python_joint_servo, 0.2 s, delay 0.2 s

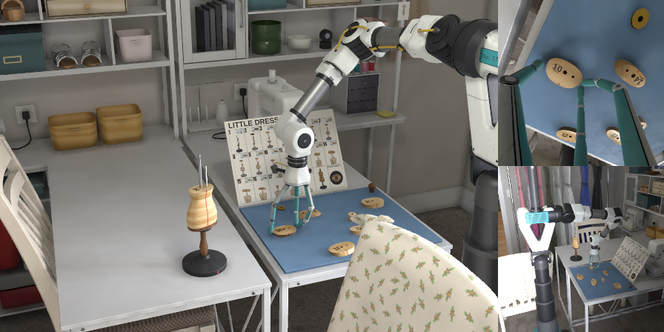R joints 31 84 -77 91 -99 44 3, 301 -512 793, 0 0 -100, -99 -11 0, 58, tips 0 -89 200, 7 4 200, -7 4 199. Torso joints 512. Base. Camera 965 1018 1698, -29 -87 -39, -95 32 -1
arm.servo_j([0.536, 1.466, -1.338, 1.585, -1.722, 0.775, 0.056])
arm.gripper.move(0.058)
arm.move_thumb(0.000, -0.089, 0.200)
arm.move_index(0.007, 0.004, 0.200)
arm.move_middle(-0.007, 0.004, 0.199)
torso.move(0.512)
base.move(0.000, 0.000, 0.000)

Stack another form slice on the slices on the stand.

arm.servo_j([0.526, 1.443, -1.342, 1.558, -1.728, 0.761, 0.055])
